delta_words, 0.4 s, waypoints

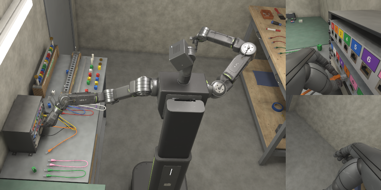R 465 1234 1715, 0 100 0, -2 0 100, 81, tips 13 -10 103, 18 89 104, 3 90 105, -11 90 102, -24 88 86. L -489 1482 1155, -65 76 -2, 0 3 100, 3, tips 13 -29 104, 13 -50 105, 5 -38 52, -9 -36 47, -18 -35 43. Base. Camera 1588, 6 71 70, 100 -8 0

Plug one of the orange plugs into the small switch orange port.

R right 0 tipaway 0 L left 9 up 1 close 3t501488496i502512496m500501501r500501500l500500500 B500500500
